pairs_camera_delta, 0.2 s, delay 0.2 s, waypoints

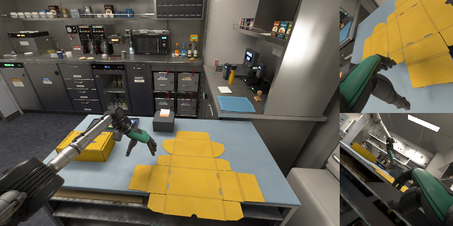R 86 425 427, -31 18 93, -27 -96 10, 34, tips 15 23 125, 24 71 125, 6 71 125, -10 41 66, -21 39 59. L -131 182 728, -11 86 50, -97 0 -22, 96, tips 15 10 124, 21 -104 125, 4 -105 126, -13 -105 122, -28 -103 103. Base. Head 13 30. Camera 594, -1 -85 -52

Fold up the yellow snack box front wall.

R: position x=+1 y=-1 z=+4 rotation rx=-0.3 ry=+0.0 rz=+0.0 grip=+1 thumb thumb_x=+0 thumb_y=+0 thumb_z=+0 index index_x=+0 index_y=+0 index_z=+1 middle middle_x=+0 middle_y=+0 middle_z=+0 ring ring_x=+0 ring_y=+0 ring_z=+0 little little_x=+1 little_y=+0 little_z=+1 | L: position x=+0 y=+1 z=+5 rotation rx=-0.4 ry=-0.1 rz=+0.2 grip=-1 thumb thumb_x=+0 thumb_y=+0 thumb_z=+0 index index_x=+0 index_y=+1 index_z=+0 middle middle_x=+1 middle_y=+0 middle_z=+0 ring ring_x=+0 ring_y=+0 ring_z=+0 little little_x=+0 little_y=+0 little_z=+0 | base forward=+60 left=+12 turn_left=-3.4
